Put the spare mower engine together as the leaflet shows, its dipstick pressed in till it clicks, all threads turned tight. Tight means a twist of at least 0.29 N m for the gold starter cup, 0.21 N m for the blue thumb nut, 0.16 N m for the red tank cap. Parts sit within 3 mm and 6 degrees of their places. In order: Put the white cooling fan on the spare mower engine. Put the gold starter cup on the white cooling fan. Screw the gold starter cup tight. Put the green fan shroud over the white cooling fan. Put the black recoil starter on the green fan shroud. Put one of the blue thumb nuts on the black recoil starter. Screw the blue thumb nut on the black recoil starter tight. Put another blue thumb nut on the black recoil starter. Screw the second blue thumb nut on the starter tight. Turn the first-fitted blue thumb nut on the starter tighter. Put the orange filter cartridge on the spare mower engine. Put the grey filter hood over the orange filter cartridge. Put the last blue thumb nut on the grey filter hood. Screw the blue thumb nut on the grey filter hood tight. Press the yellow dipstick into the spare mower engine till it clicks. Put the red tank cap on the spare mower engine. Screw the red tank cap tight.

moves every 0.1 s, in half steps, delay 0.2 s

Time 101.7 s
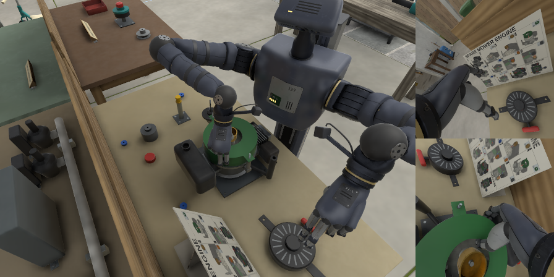C550 R508678388507597525477526406052t515514624i524580625m506581625r490542556l478542551e454615457 L556640310500600500567500574096t515512623i523394624m506394625r490460566l479461560e649616338

Rt500499500i500502500m500502500
Rt500498500i500503500m500503500
Rt500497500i500504499m500504499
Rt500495500i500504500m500504500r500499502l500499501
Ri500502500m500502500r500497503l501497503
R500494500t500498500r500499506l500499504 L500506502t500495501i501509501m500506500
R500478500r500499504l500499503 L501528506500502500500t500488501i501515501m500512500
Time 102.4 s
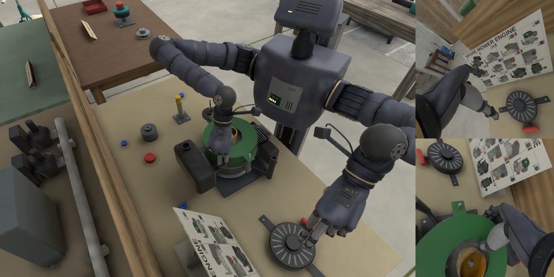C550 R508678388507596525477526406062t514509624i524585625m506586625r490542557l478541551e454615457 L556641310500600500567500574096t515512623i523394624m506394625r490460566l479461560e649616338

R500462500r500500503l501499506 L504554511500506500500i500514501m500512500
R502448500t501500500r500500502 L506574515500508500500t500487500i500511500m500512500
R497440504500502500500r500500502 L507588517500510500500t500493500i500504500m500510500
R486440514498504502500r500500502e503472531 L505592517500510500500t500493500i500504500m500505500
R471448530496508501500r500500502e498478552 L505594519500510500500i500501500m500501500
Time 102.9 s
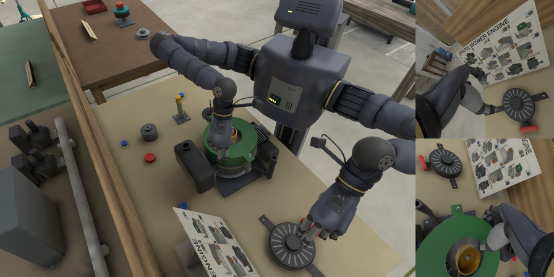C550 R508669388507596525476526406063t515508624i524585625m506586625r490540563l479539559e454612458 L557654312500600500570500571072t515498624i524412626m506409625r490460566l479461560e652621338

R450458549493514503500r500500502 L505592521500510500500t501480499i499510500m500508499r500499498l500500498
R436466561491518505500 L505590519500508500500t500496500i500501500m500502500r500499500l500500499
R431470564489520504500 L505586517500508500500t500502500l500500501e512522504
R431468564491522505500 L504580515502508500500r500500501l500500501e508518501
R433468564491520507500 L503566509e502516498
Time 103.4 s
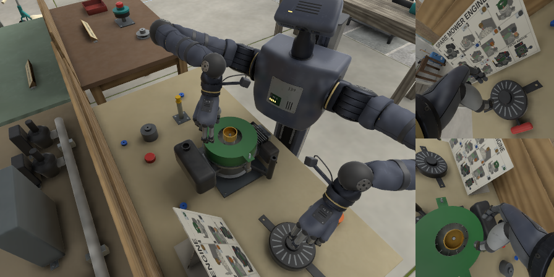C550 R495656399507598518464519409063t515507624i524585625m506586625r490540566l479539559e452609475 L558680317500600500577500564052t516484624i523418626m506416625r490459565l479461559e657631338

R433470564491520507500 L501550504500502502500e500508500
R431470564493520507500 L502530502e500508500
R431468564493520507500 L500512500e498504500
R433468564493520507500 Le498498500
R438470561493518507500
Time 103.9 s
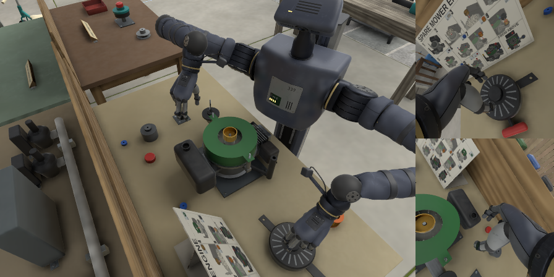C550 R476647416505600507446509416063t515507624i524585625m506586625r490540566l479539559e452616502 L559694319500600500579500562062t515492624i524415626m506415625r490460566l478461560e658634339

R448474549493516507500
R462484535495512505500
R479492519
R491494507500502502500
hold
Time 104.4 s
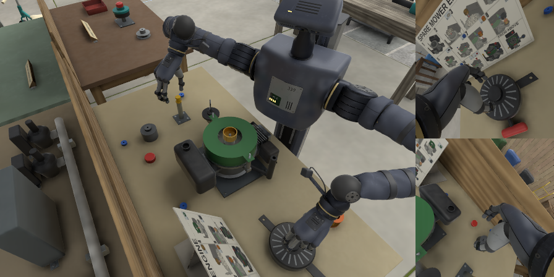C550 R461641429500600500434500425063t515508624i524585625m506586625r490540566l479539559e456626518 L559694319499600500579500562062t515492624i524415626m506415625r490460566l478461560e658634339

hold
L500520500
L500540498500500498500
L500542498
R500500500 L500534500
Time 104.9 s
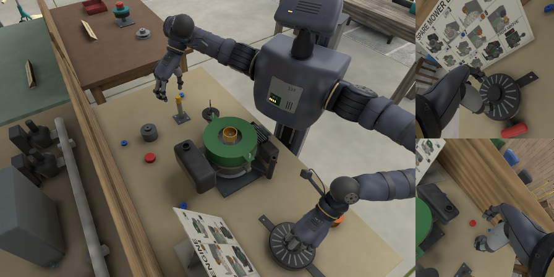C550 R460641430499600500434500425063t515508624i524585625m506586625r490540566l479539559e456626519 L559697319500600500579500562062t515492624i524415626m506415625r490460566l478461560e658634338

L500530500
L500526500
L500518500
L500510500
hold
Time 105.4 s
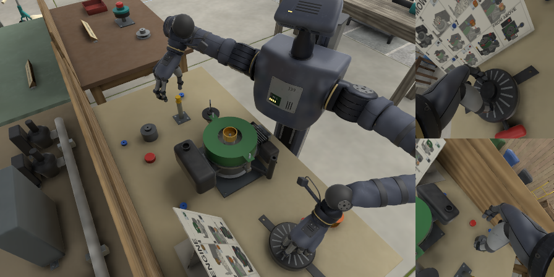C550 R460641430499600500434500425063t515508624i524585625m506586625r490540566l479539559e456626519 L559706319500600500579499562062t515492624i524415626m506415625r490460566l478461560e656636337

hold
Lt500495500i500504500m500504500
Lt500487500i500511500m500512500
Lt500487500i500511500
Lt500489500i500512500m500512500
Lt500501500i500501500m501500500
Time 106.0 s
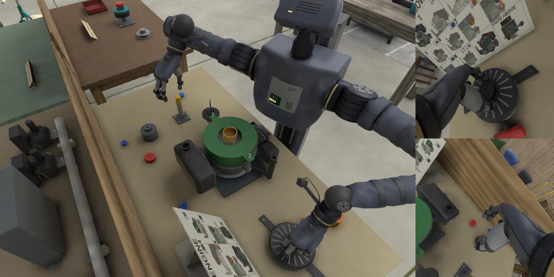C550 R460641430499600500434500425063t515508624i524585625m506586625r490540566l479539559e456626519 L559707319500600500579500562053t515487624i524419626m506419625r490460566l478461560e656637337

Lt501489498i499506499m500505498r500500498l501500499
Lt502476494i499510497m500509496r500500497l501500497
Lt503468491i498515496m499514495
L500496500r500500497l501500497
L500482500t503469491i498518496m500515496r500500497l501500497
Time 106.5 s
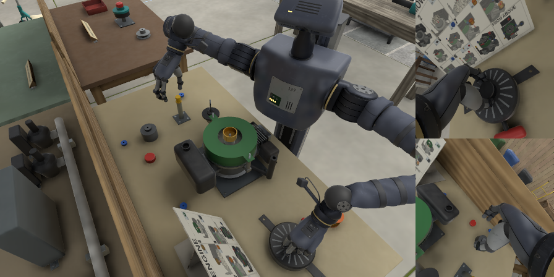C550 R460641430499600500434500425063t515508624i524585625m506586625r490540566l479539559e456626519 L559707319500600500579500562041t515481624i524425625m506426625r490460564l479461558e656637337

L498464500
L498454500r500500497l500500498
L500452502l500500498
L500452502
L500456500r500499497l500499498
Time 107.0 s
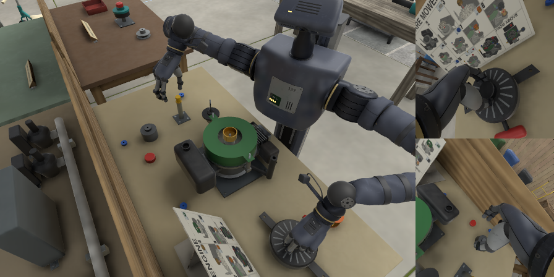C550 R460641429499600500434500425063t515507624i524585625m506586625r490540566l479539559e456626519 L559700319500600500579500562040t515481624i524425625m506426625r490460560l479461554e657636338

L500470500
L500484500
L500492500
Lr500499499l500499499
hold
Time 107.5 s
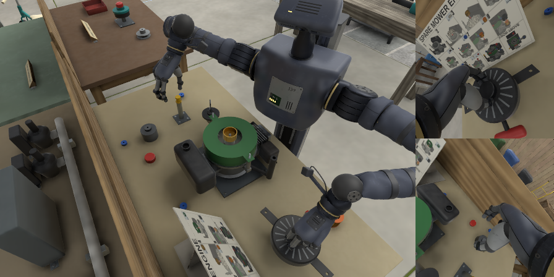C550 R460641429499600500434500425063t515508624i524585625m506586625r490540566l479539559e456626519 L559692319500600500579500562040t515481624i524425625m506426625r490459557l479460552e658634338

hold
L486482514r499498499l500499500e487484494
L469464530
L455448544500502500500
L447440552500504500500
L443434554
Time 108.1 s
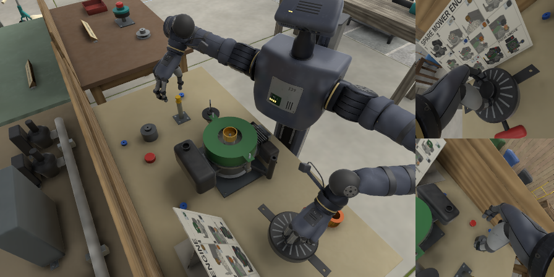C550 R461641429499600500434500425063t515508624i524585625m506586625r490540566l479539559e456626519 L555688321500600500579500562040t515481624i524425625m506426625r490457556l478458551e655631337

L443434554500504498500e433446486
L445436554e433442491
L445436554500502500500e434448496
L443436554500504500500e431448501
L445436554e430448505
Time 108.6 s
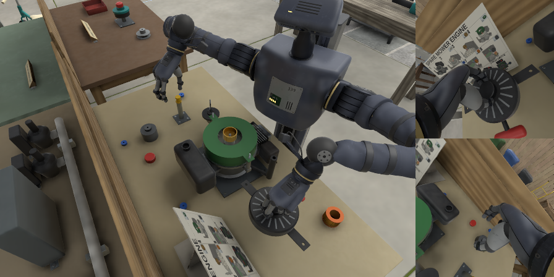C550 R460641429499600500434500425063t515508624i524585625m506586625r490540566l479539559e456626519 L540671336501600500581499559040t515481624i524425625m506426625r490457556l478458551e639619332

L449440557500504500500e434452510
L452446561e437454514
L459456568500502500500e438456519
L464466575500504500500e442458521
L471476582e444462524
